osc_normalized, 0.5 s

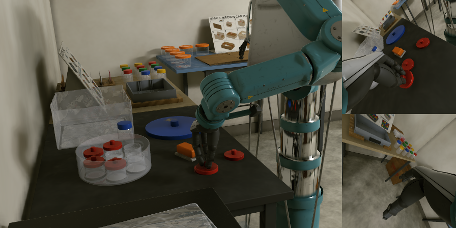R 356 -466 942, 0 0 -100, 100 0 0, 96, tips 15 -12 123, 21 106 124, 4 106 125. L 88 472 860, 0 0 -100, -83 56 0, 4, tips 15 -36 125, 25 -56 126, 6 -55 126. Base. Camera -342 1220 1262, 55 -78 -31, -83 -56 -6

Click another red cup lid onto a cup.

[0.000, 0.000, 0.000, 0.000, 0.000, 0.000, -1.00, 0.000, 0.000, 0.000, 0.000, 0.000, 0.000, 0.000, 0.000, 0.000, 0.634, -0.043, 0.230, 0.000, -0.003, 0.082, 1.00, 0.000, 0.000, 0.000, 0.000, 0.000, 0.000, 0.000, 0.000, 0.000, 0.000, 0.000, 0.000]
